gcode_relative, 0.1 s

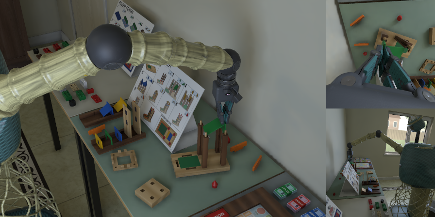R 880 -364 228, 1 0 -100, -98 22 -1, 4. Base. Camera 216 -1400 1140, 31 75 -58, 92 -39 -2

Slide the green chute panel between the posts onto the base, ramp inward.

G91 G1 X0.0 Y0.1 Z-14.8 A0.0 B0.0 C0.0 S0.5
